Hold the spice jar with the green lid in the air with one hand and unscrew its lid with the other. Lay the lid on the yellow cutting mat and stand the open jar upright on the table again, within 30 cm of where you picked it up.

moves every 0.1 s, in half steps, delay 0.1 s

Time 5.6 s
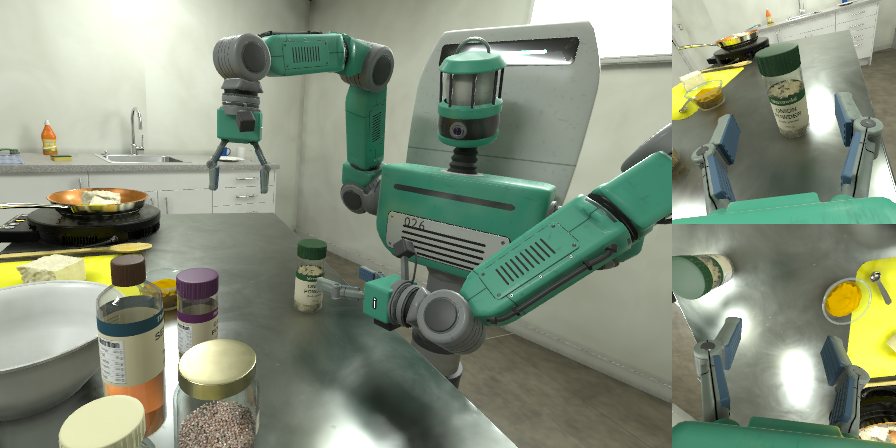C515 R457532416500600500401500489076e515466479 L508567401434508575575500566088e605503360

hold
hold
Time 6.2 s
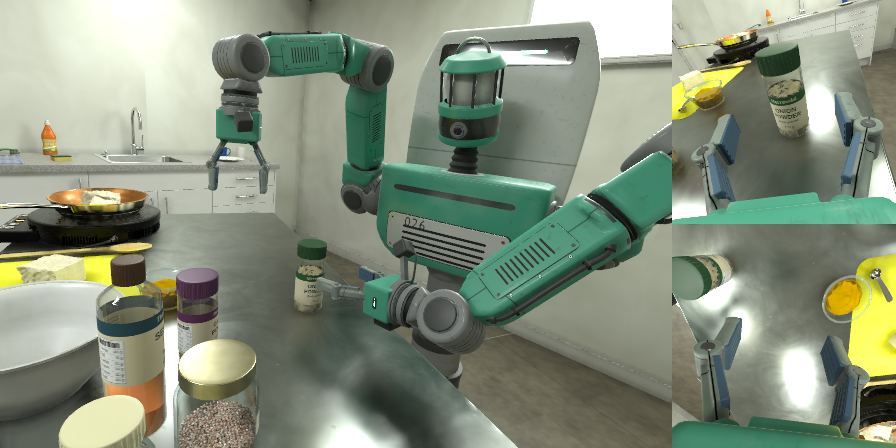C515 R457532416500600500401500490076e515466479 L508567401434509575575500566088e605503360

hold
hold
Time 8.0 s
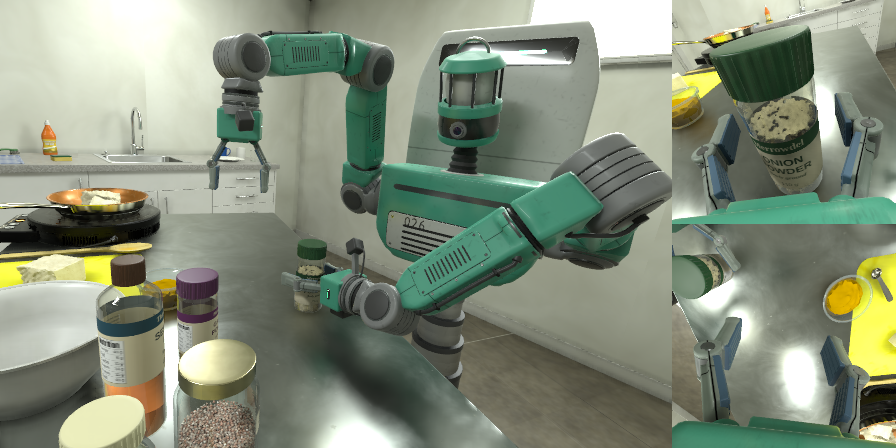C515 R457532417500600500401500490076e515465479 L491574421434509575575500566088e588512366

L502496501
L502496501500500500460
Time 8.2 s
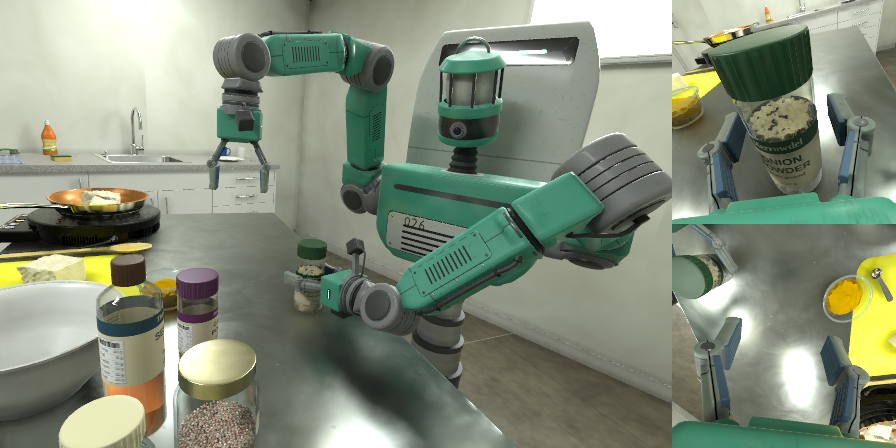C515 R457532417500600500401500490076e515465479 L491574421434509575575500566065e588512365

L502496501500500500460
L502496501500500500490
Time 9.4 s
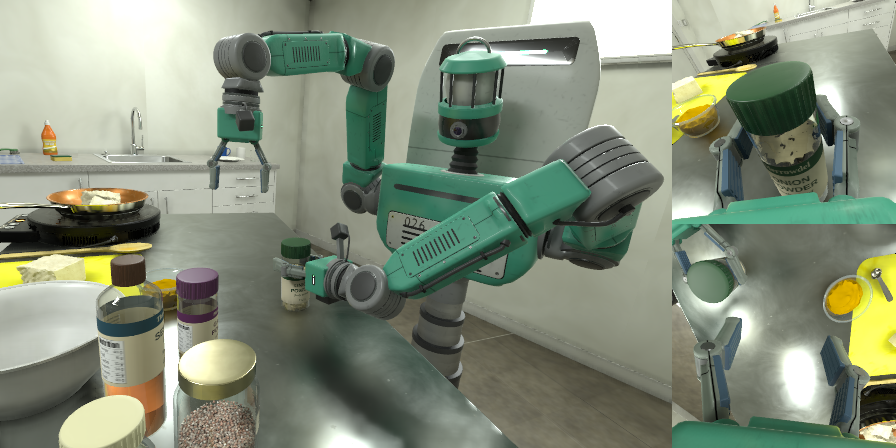C515 R458532417500600500401500490076e515465479 L481566420431509571572500570053e585509369

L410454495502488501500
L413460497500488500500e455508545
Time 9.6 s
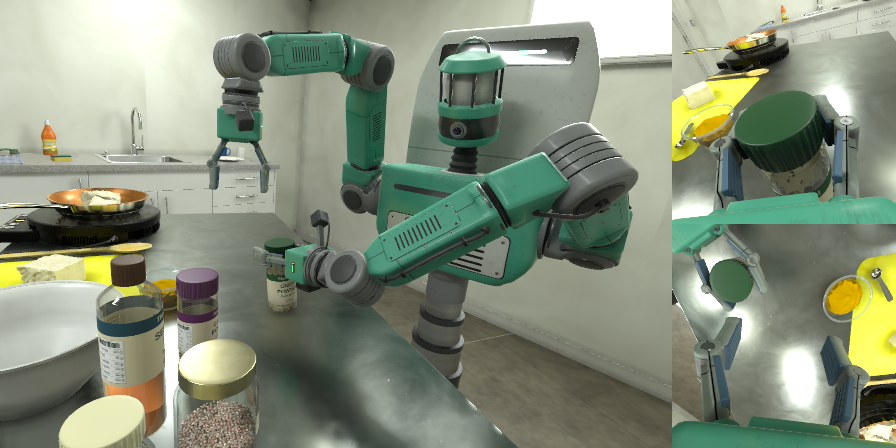C515 R457532417500600500401500490076e515465479 L468561419428509568569500573053e579509375

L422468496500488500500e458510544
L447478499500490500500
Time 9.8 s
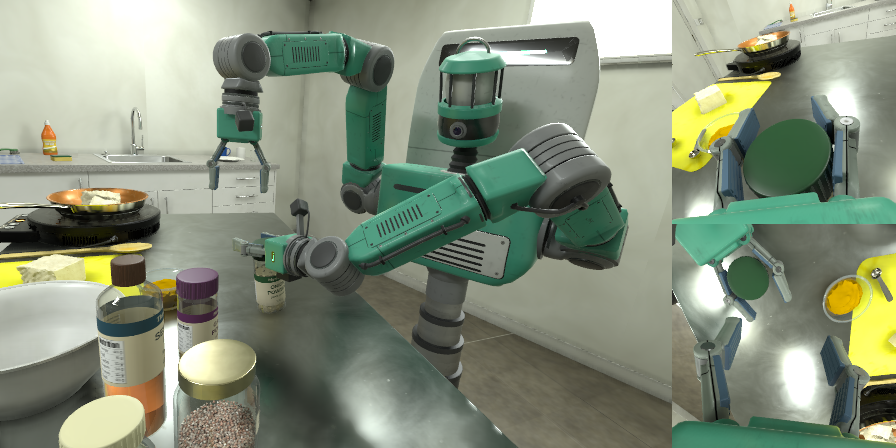C515 R457532417500600500401500490076e515466479 L460557418425509566566500575053e574510380

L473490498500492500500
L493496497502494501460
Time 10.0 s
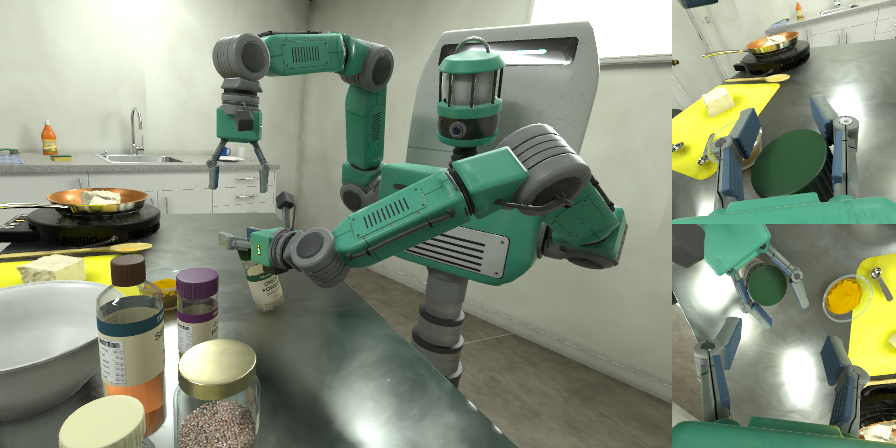C515 R457532417500600500401500490076e515465479 L456556418424510564564500577043e572510382

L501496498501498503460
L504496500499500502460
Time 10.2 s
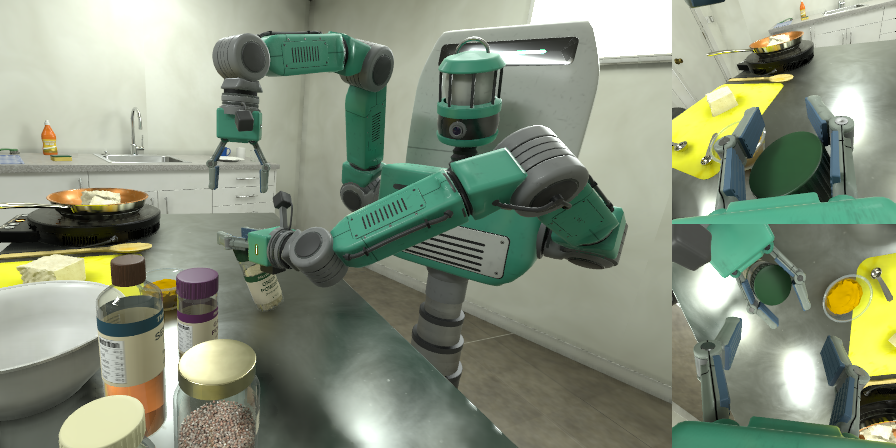C515 R457532417500600500401500490076e515465479 L456556418423509563563499578043e572511381

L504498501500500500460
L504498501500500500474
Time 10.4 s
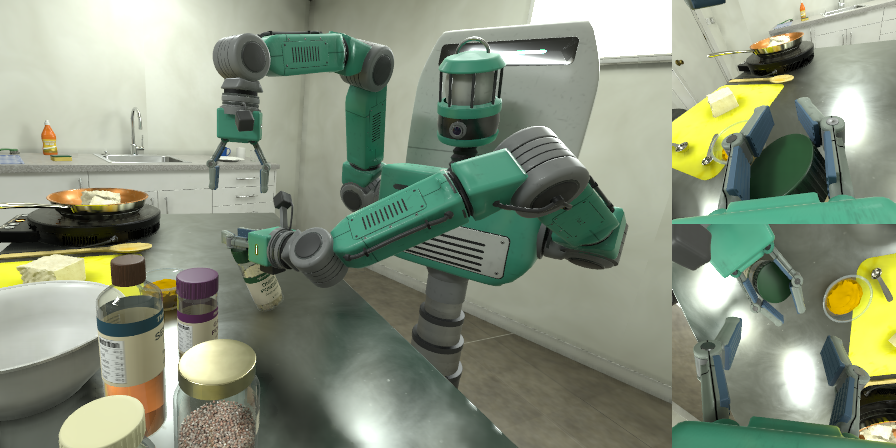C515 R457532417500600500401500490076e515465479 L456556418423509563563500577012e572511381

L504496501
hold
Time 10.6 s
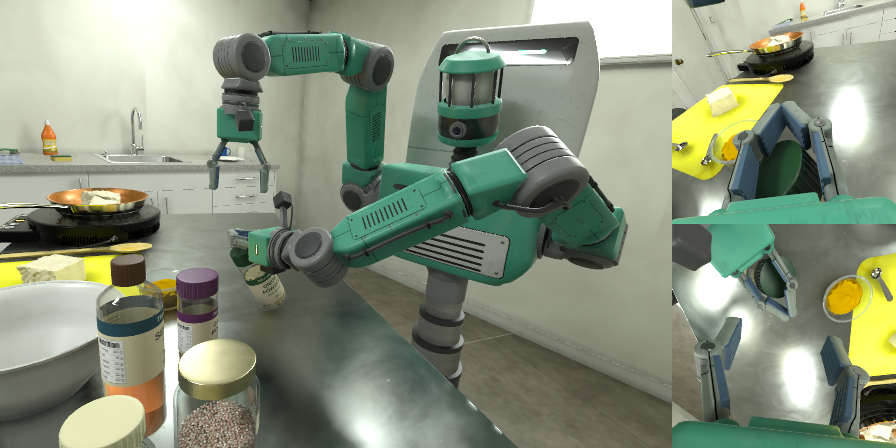C515 R457532417500600500401500490076e515465479 L456556418423509563563500577000e572511381

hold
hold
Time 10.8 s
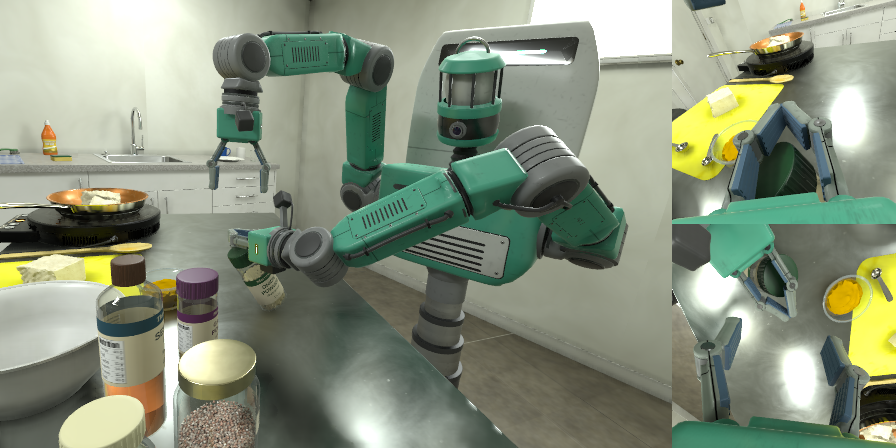C515 R457532417500600500401500490076e515465479 L456556418423509563563500577000e572511381

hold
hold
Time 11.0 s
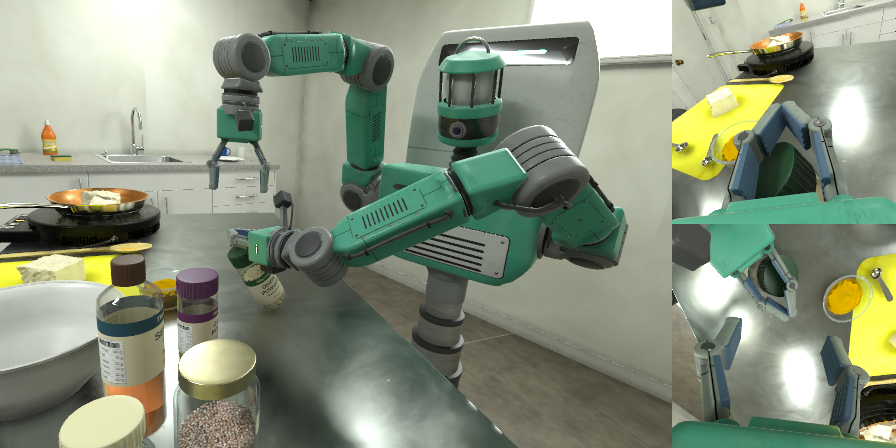C515 R457532417500600500401500490076e515465479 L456556418423509563563500577000e572511381

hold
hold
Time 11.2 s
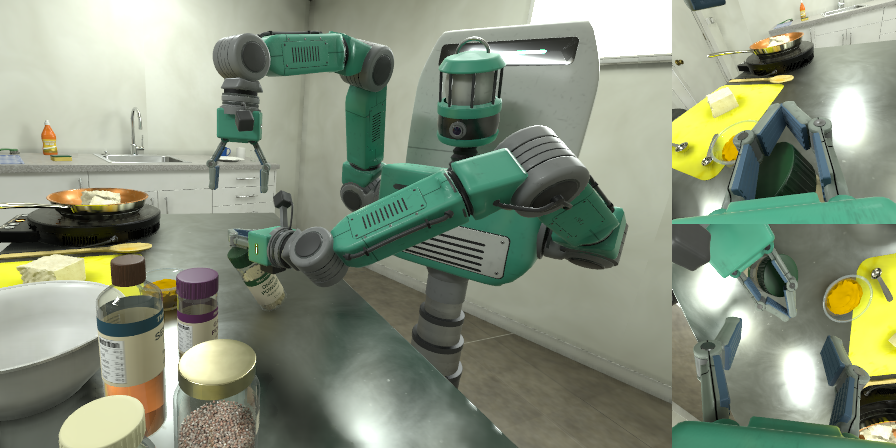C515 R457532417500600500401500490076e515465479 L456556418423509563563500577000e572511381

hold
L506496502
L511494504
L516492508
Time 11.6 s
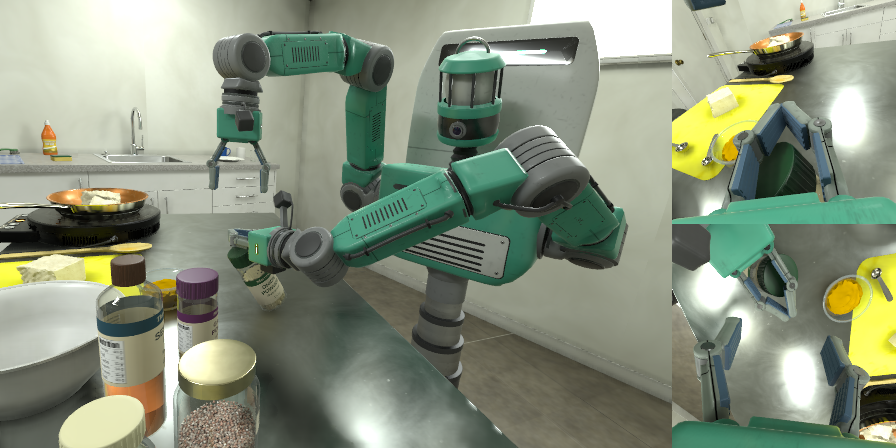C515 R457532417500600500401500490076e515465479 L456556418423509563563500577000e573511381

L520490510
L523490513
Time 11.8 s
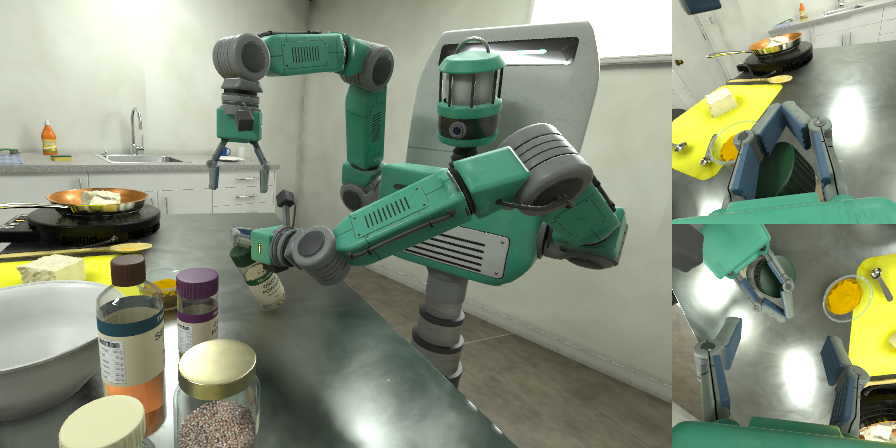C515 R457532417500600500401500490076e515465479 L457555419423509563563500577000e574510381

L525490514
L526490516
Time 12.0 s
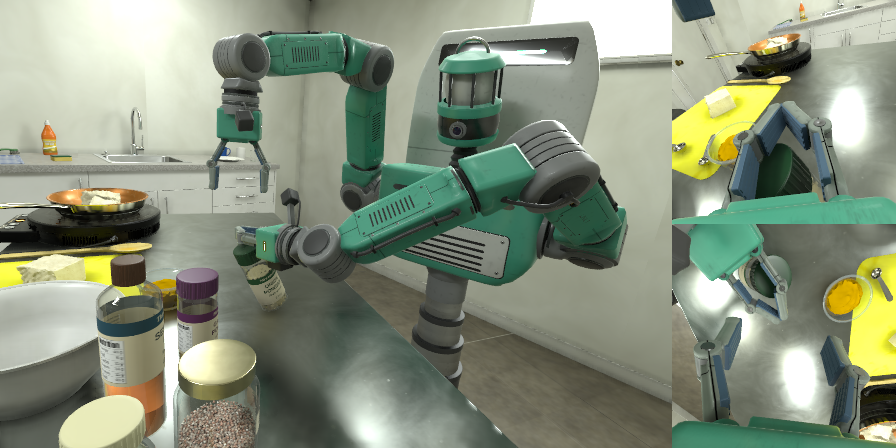C515 R457532417500600500401500490076e515465479 L459555420423509563563500577000e575508380

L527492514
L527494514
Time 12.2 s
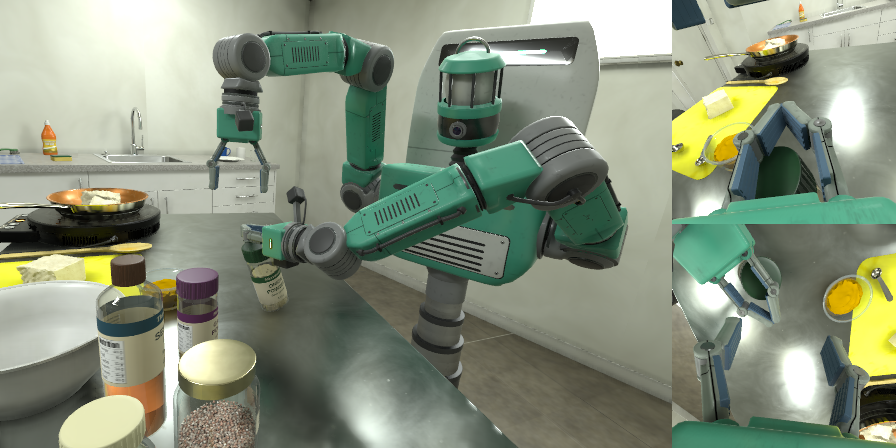C515 R457532417500600500401500490076e515465479 L462554422423509563563500577000e578506378

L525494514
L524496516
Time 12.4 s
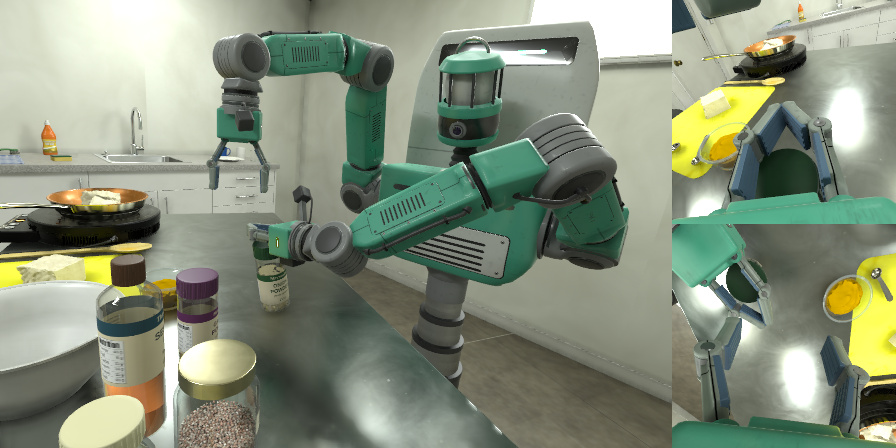C515 R457532417500600500401500490076e515465479 L464554424423509563563500577000e579506377

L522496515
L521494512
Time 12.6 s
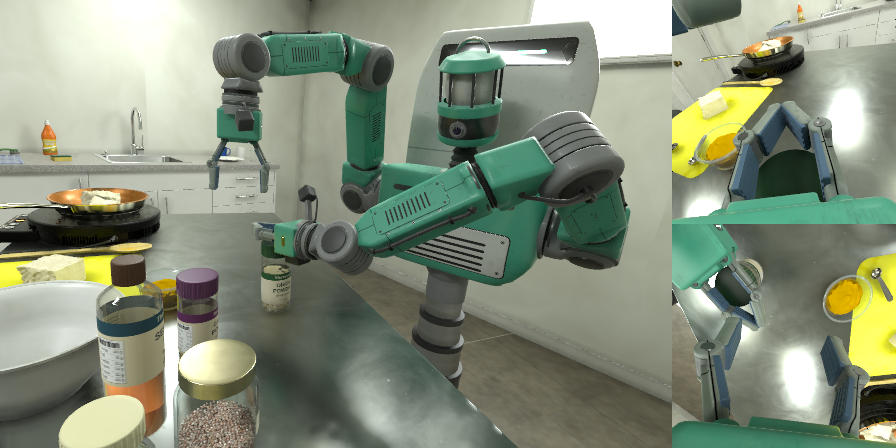C515 R457532417500600500401500490076e515465479 L467554425423509563563500577000e580505376

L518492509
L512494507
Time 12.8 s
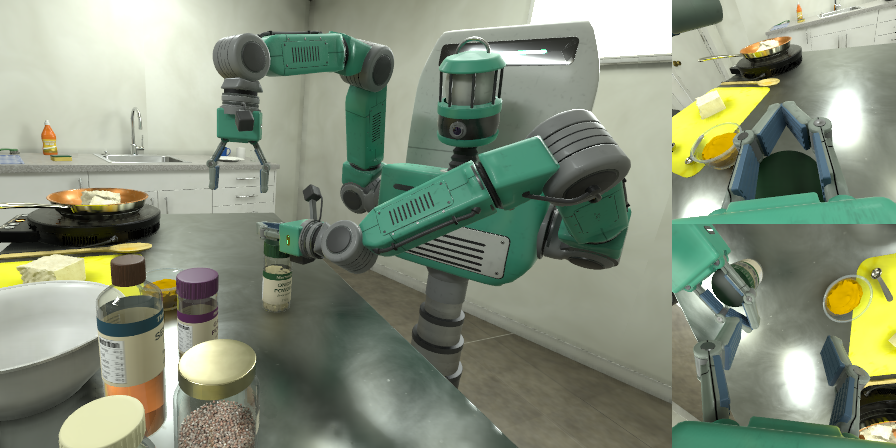C515 R457532417500600500401500490076e515465479 L468553426423509563563500577000e581505376

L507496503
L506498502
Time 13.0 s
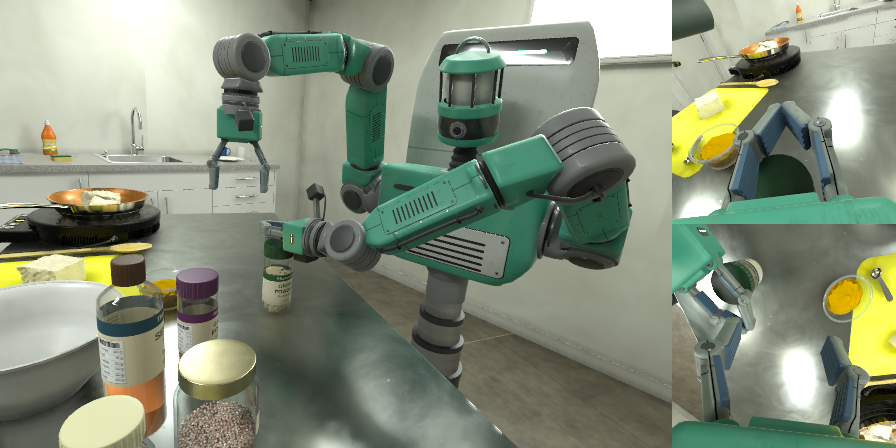C515 R457532417500600500401500490076e515465479 L469553427423509563563500577000e582504375

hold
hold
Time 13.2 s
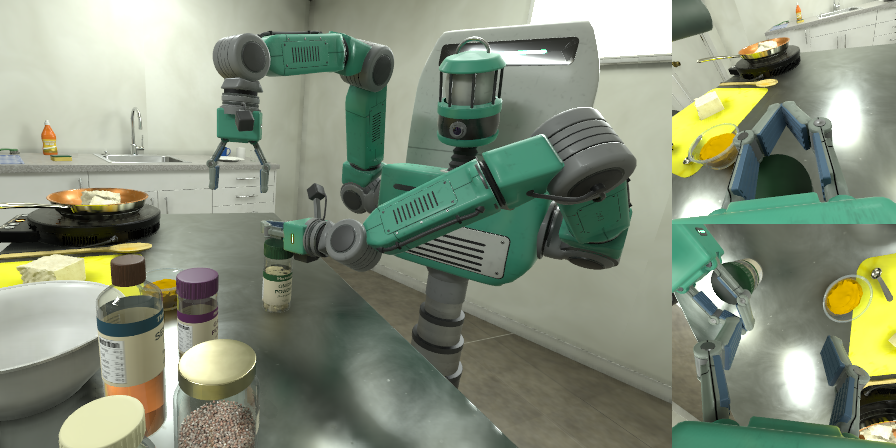C515 R457532417500600500401500490076e515465479 L469553427423509563563500577000e582504375

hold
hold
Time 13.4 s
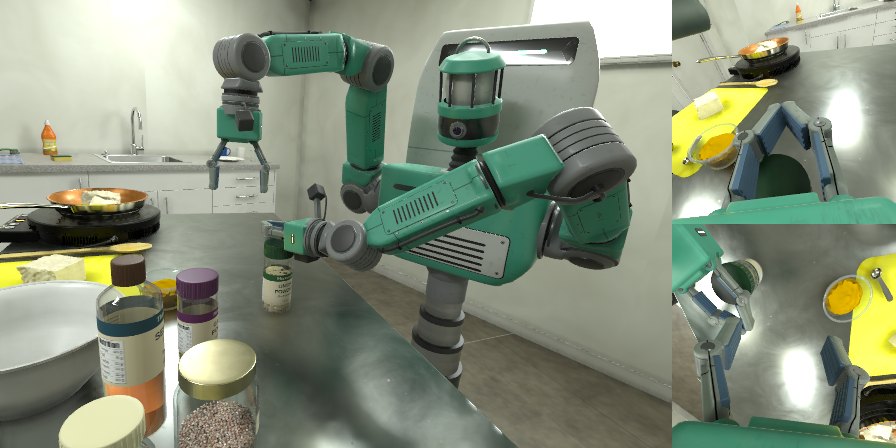C515 R457532417500600500401500490076e515465479 L469553427423509563563500577000e582504375

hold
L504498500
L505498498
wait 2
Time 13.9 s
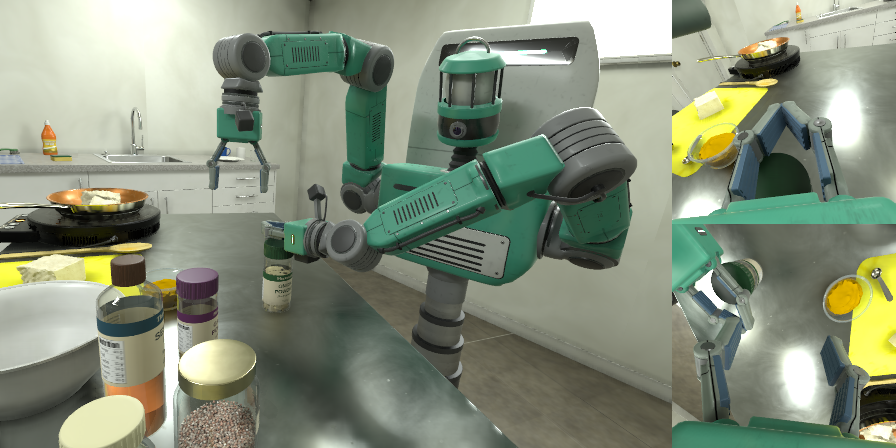C515 R457532417500600500401500490076e515465479 L470553427423509563563500577000e582504375

L504496501
L504496501500500500540
L504496501500500500540
L504496501500500500540
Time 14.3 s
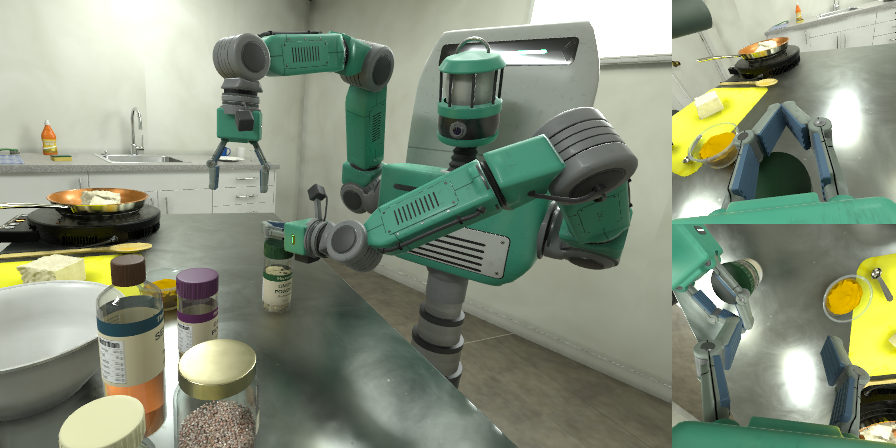C515 R457532417500600500401500490076e515465479 L470553427423509563563500577000e582504375

L504496501500500500540
L504498501500500500540
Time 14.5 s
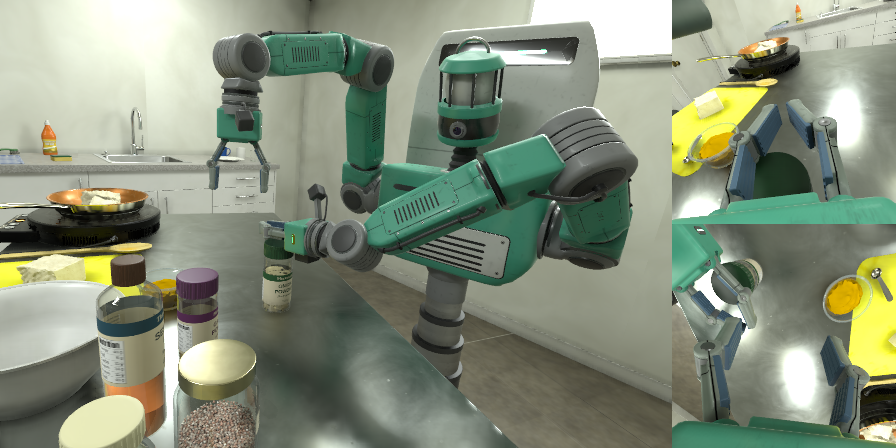C515 R457532417500600500401500490076e515465479 L470553427423509563563500577034e582504375

L504498501500500500540
L504498501500500500539
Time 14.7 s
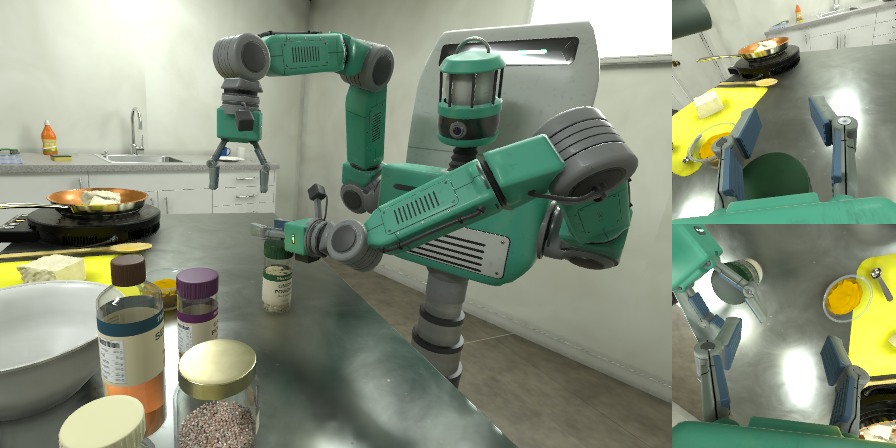C515 R457532417500600500401500490076e515465479 L470553427423509563563500577053e582504375

hold
L503496499
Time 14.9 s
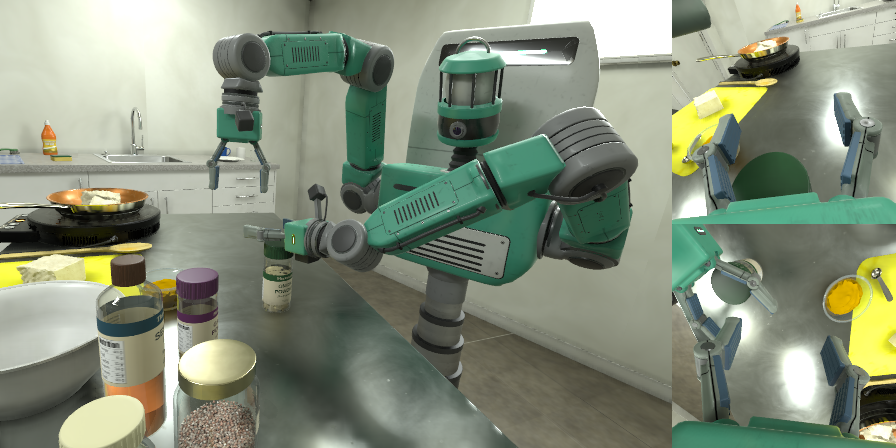C515 R457532417500600500401500490076e515465479 L470553427423509563563500577088e582504375

hold
hold
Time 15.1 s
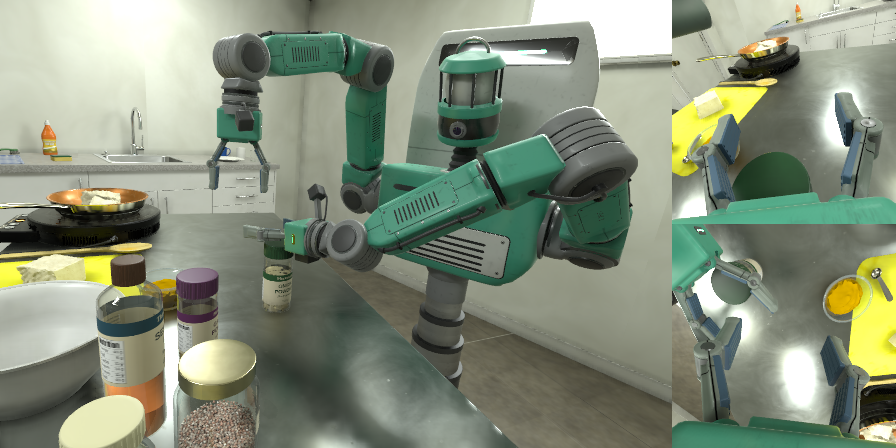C515 R457532417500600500401500490076e515465479 L470553427423509563563500577088e582504375

L508496497
L511496489
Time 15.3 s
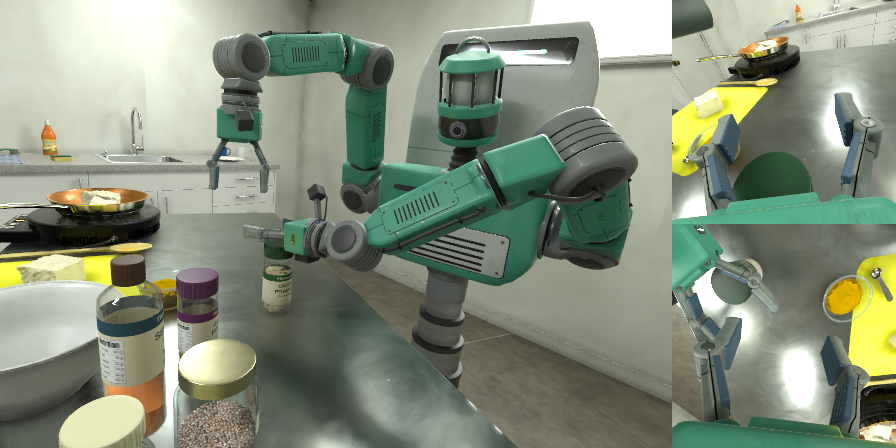C515 R457532417500600500401500490076e515465479 L470553426423509563563500577088e582504375

L518498477e511496494
L522500470e515496489
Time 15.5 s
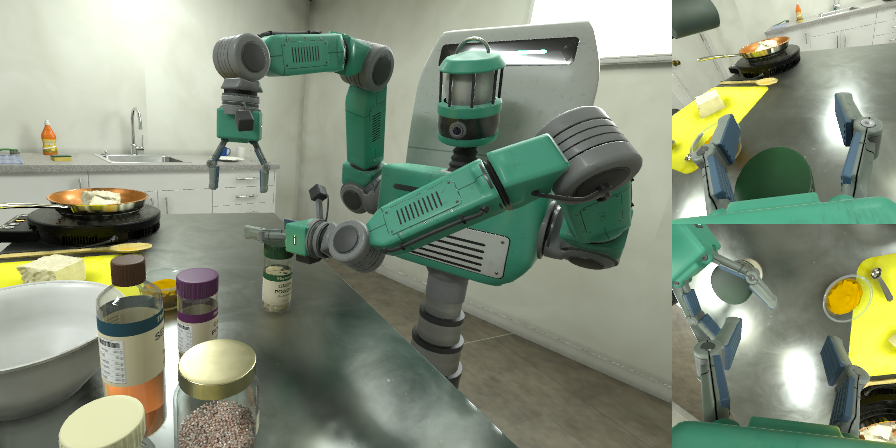C515 R457532417500600500401500490076e515465479 L471553425423509563563500577088e583504375

L525510469e513506483
L523526468e508518479
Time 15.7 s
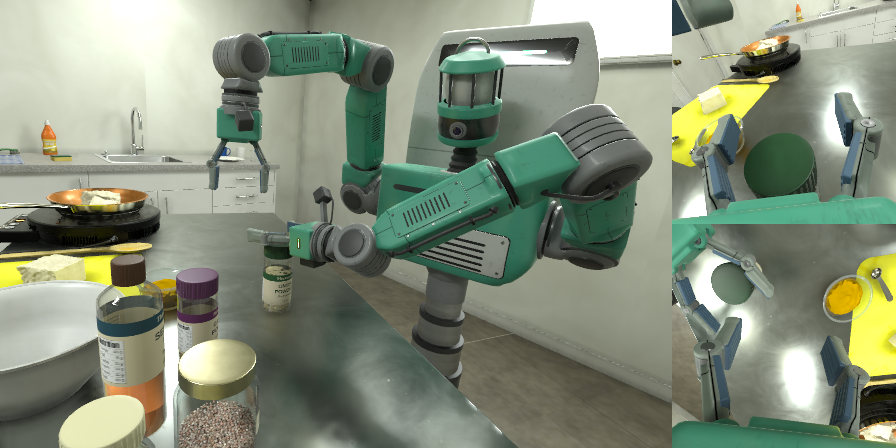C515 R457532417500600500401500490076e515466479 L473554421423509563563500577088e585503373

L517552479e495536481
L508568490e483550483
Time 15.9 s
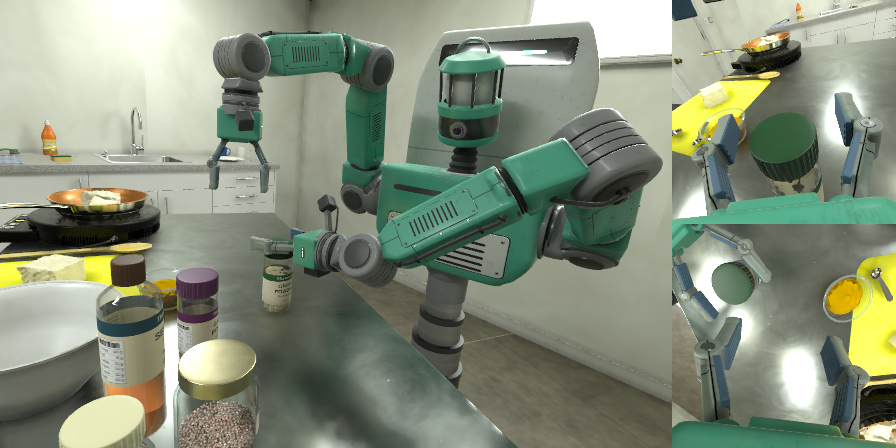C515 R457532417500600500401500490076e515466479 L475557418423509563563500577088e586504371

L503570499e479552488
L502558501e479546492
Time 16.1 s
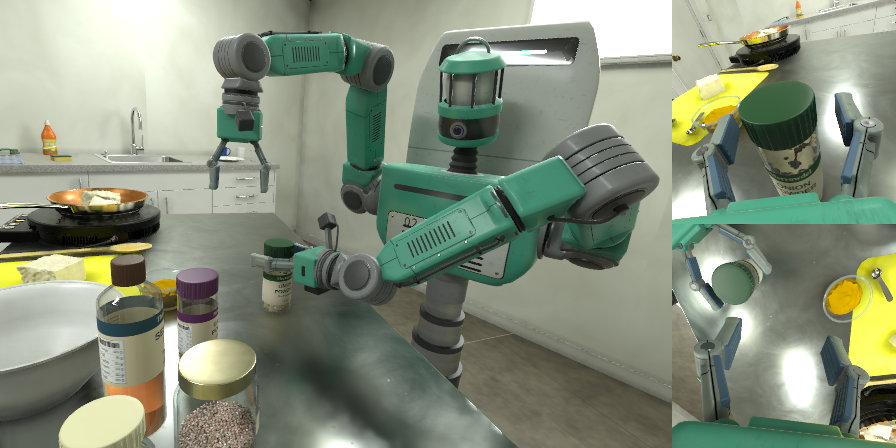C515 R457532417500600500401500490076e515466479 L475566417423509563564500577088e585509369

L504538501e487532495
L504520501e493520497
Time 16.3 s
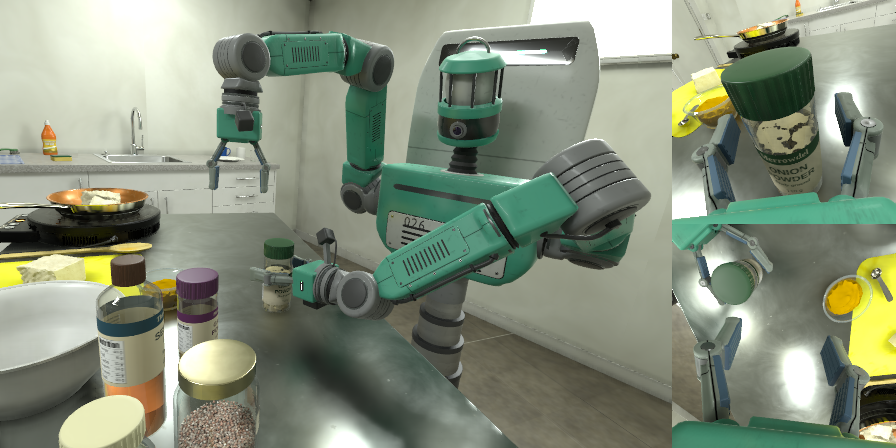C515 R457532417500600500401500490076e515465479 L475572417423509563564500577088e583514368

Le496510499
hold
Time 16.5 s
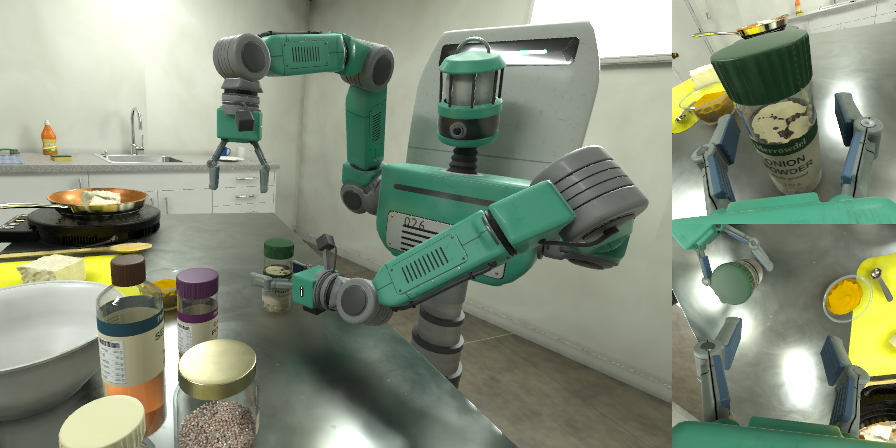C515 R457532417500600500401500490076e515465479 L476574417423509563564500577088e582516368

L502496501
L502498501499500502460
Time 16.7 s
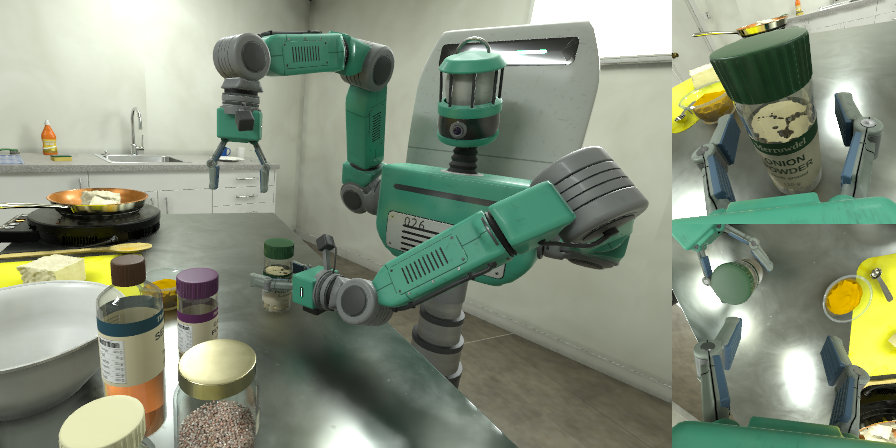C515 R457532417500600500401500490076e515465479 L475574417423509563563500577088e582516368

L502498501499500502460
L504496501500500500460
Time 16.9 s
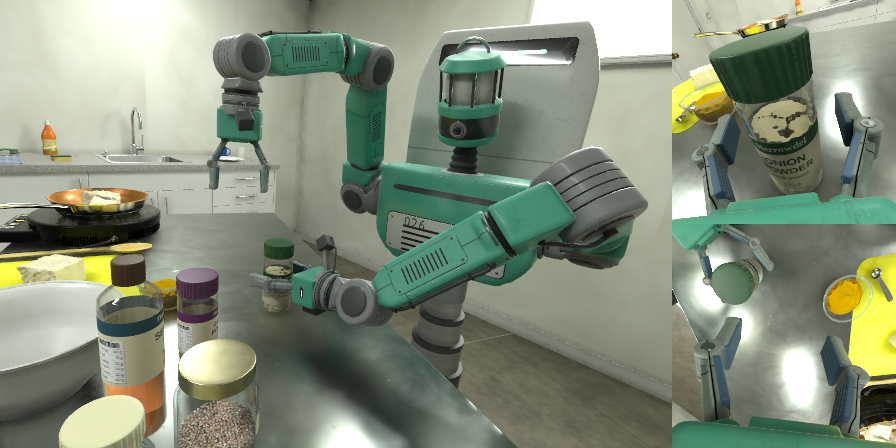C515 R457532417500600500401500490076e515465479 L475574417423509563564500577088e582516368

L504496501
hold
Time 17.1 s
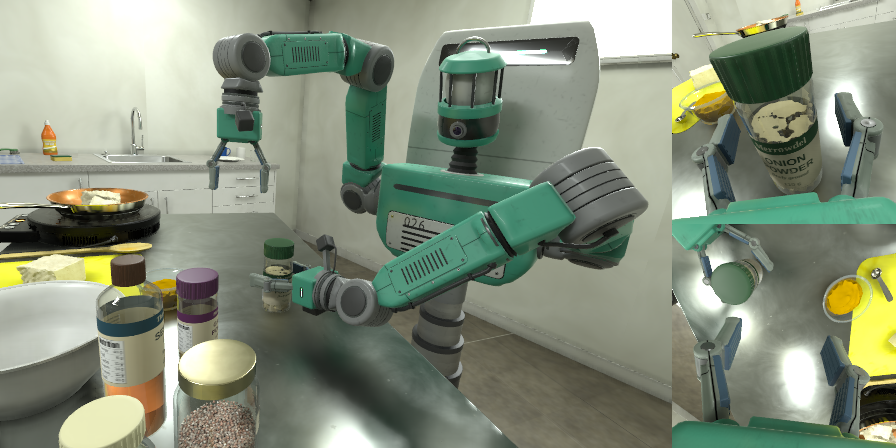C515 R457532417500600500401500490076e515465479 L475574417423509563564500577086e582516368

L502498501500500500460
L502498501500500500460
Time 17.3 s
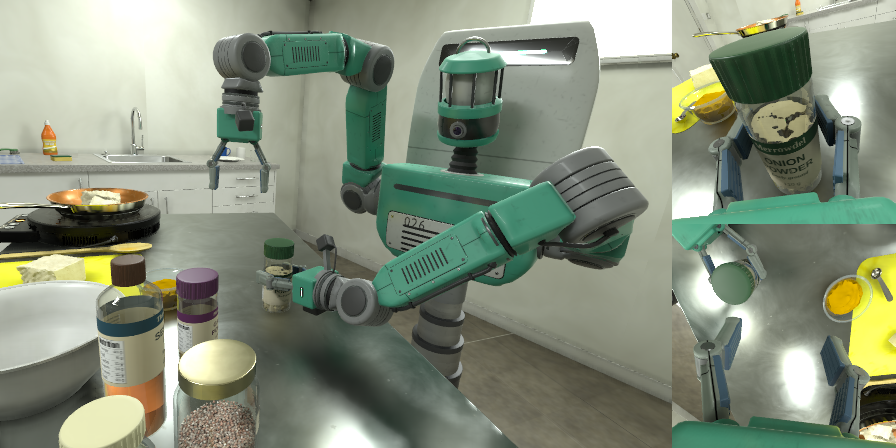C515 R457532417500600500401500490076e515465479 L475574417423509563563500577052e582516368

L502498501500500500490
L504498501500500500490
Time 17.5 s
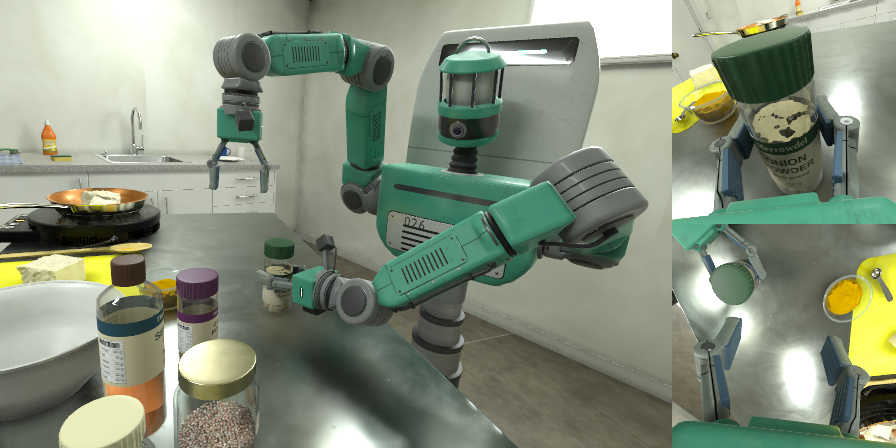C515 R457532417500600500401500490076e515465479 L475574417423509563564500577052e582516368

L504498501500500500490
L502496501
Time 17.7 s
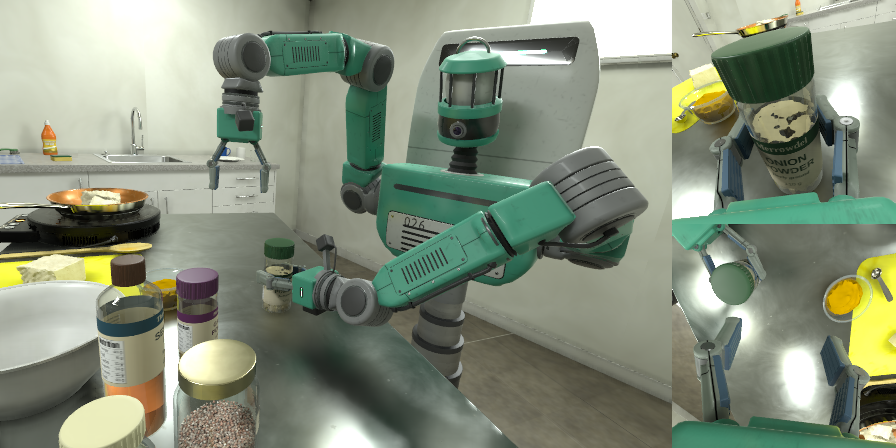C515 R457532417500600500401500490076e515465479 L475574417423509563564500577052e582516368

L501494503
L495488502
L471472502
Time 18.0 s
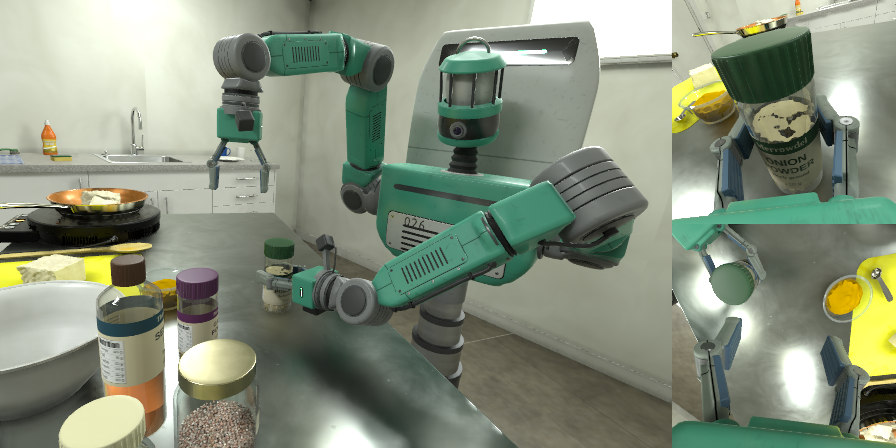C515 R457532417500600500401500490076e515465479 L475574417423509563564500577052e582516368

L447456503
L428444504499498502500
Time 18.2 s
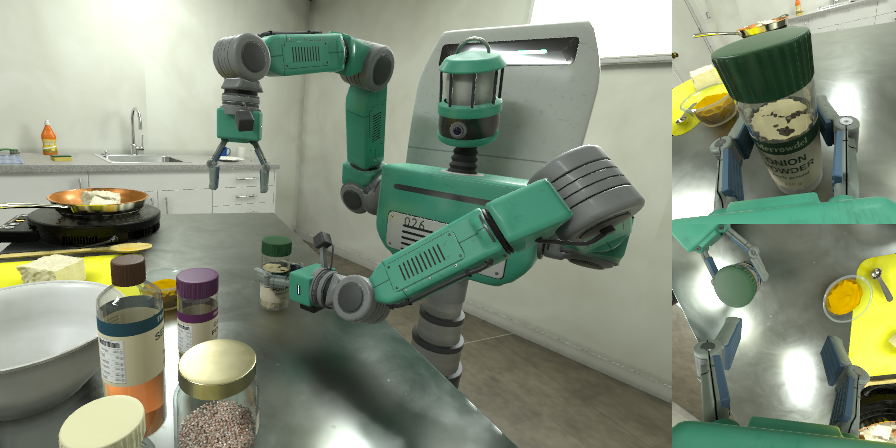C515 R457532417500600500401500490076e515465479 L473572418423509563564500577052e581516369

L422440507
L442444506e467488547
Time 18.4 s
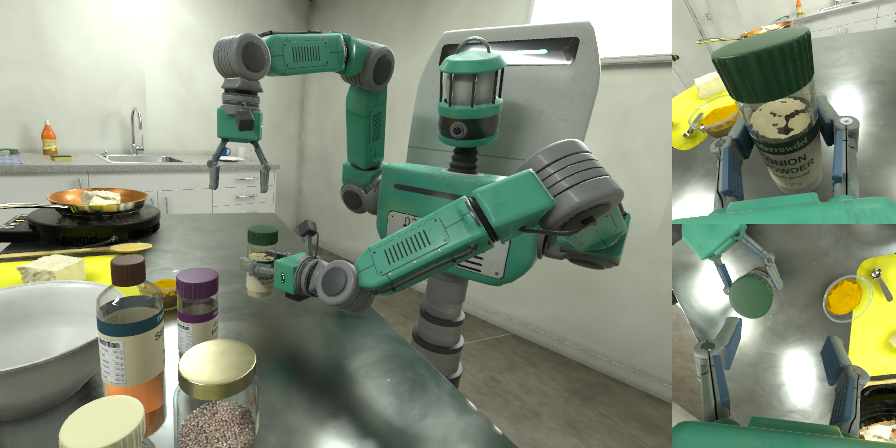C515 R457532417500600500401500490076e515465479 L463565418423509563564500577052e575514376

L467450502
L487464499
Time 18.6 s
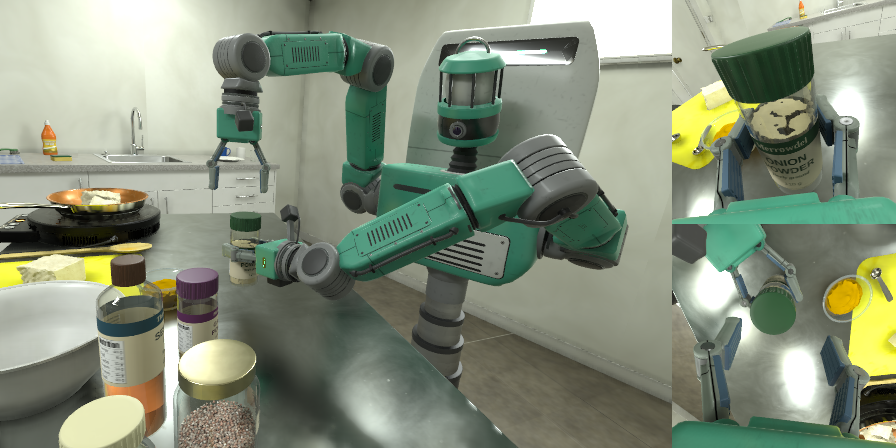C515 R457532417500600500401500490076e515466479 L458561418423509563563500577052e573513379

L498478499
hold
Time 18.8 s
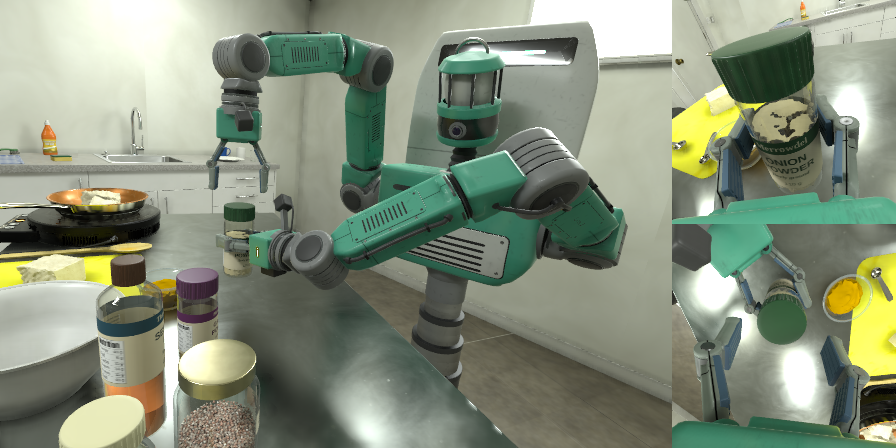C515 R457532417500600500401500490076e515466479 L456557418423509563563500578052e573511381

L504494500
hold
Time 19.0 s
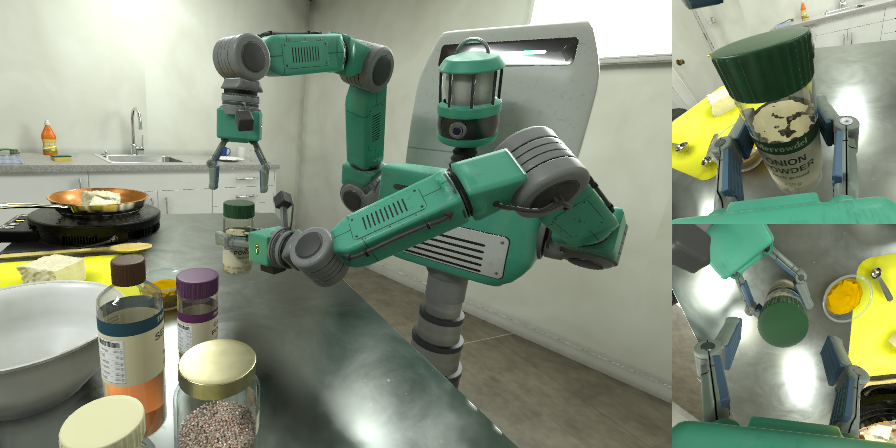C515 R457532417500600500401500490076e515466479 L456556418423509563563500578052e573511381

hold
R504506501
R506516502
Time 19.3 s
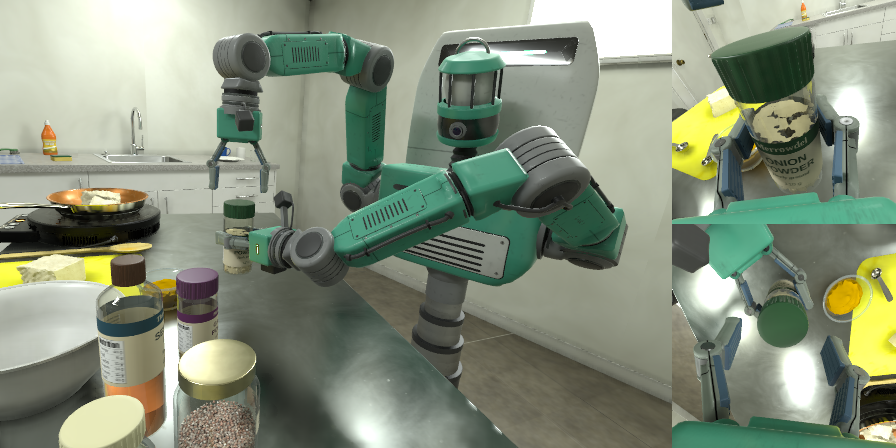C515 R457532417500600500401500490076e515466479 L456556418423509563563500578052e573511381

R506532502
R504542501
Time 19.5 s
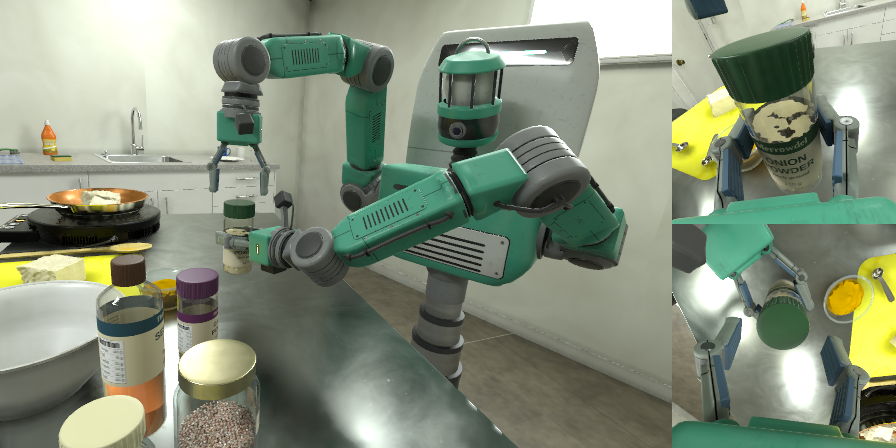C515 R458534417500600500401500490076e515466479 L456556418423509563563500578052e573511381

R504536501
R504520501
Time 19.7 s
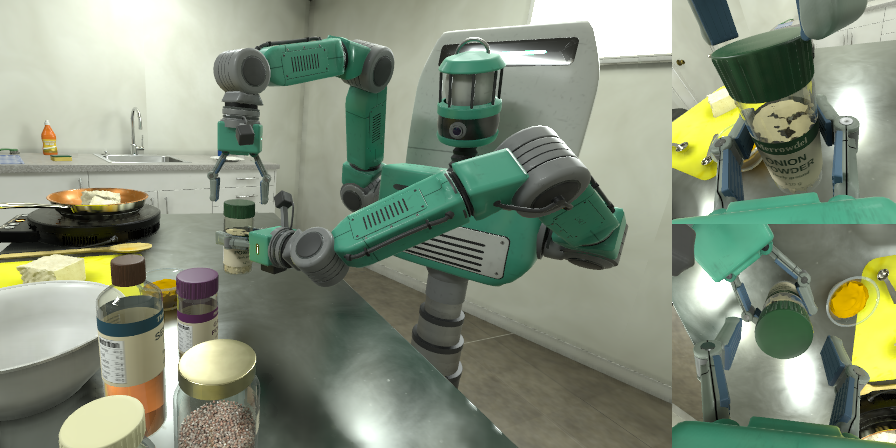C515 R458538417500600500401500490076e515466478 L456556418423509563563500578052e573511381

R504506501
R504500501
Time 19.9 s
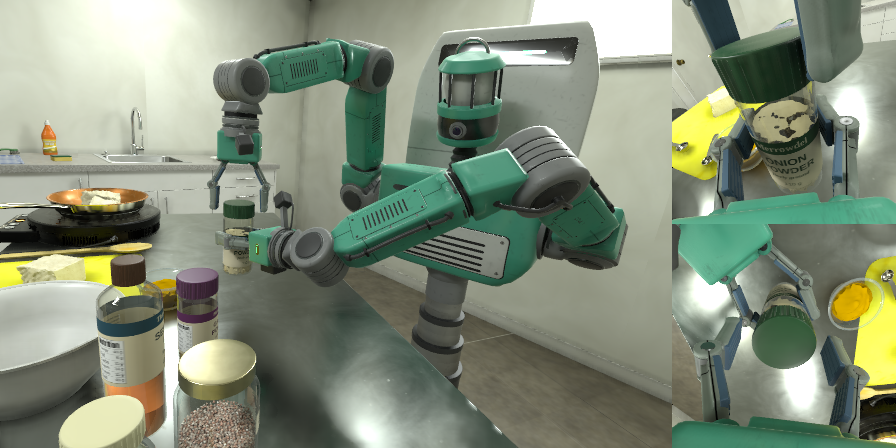C515 R458542417500600500401500490076e515467477 L456556418423509563563500578052e573511381

hold
R504496501502500501460
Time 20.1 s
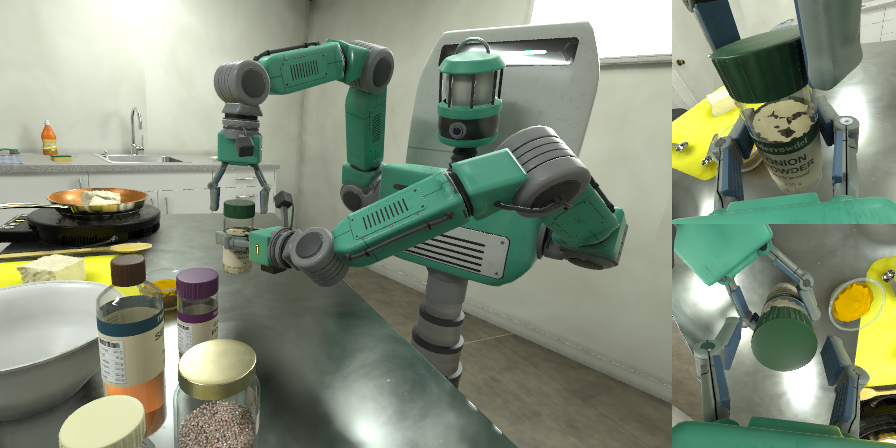C515 R458542417500600500401500490076e515467477 L456556418423509563563500578052e573511381

R504496501500500500460
R504496501499500502460
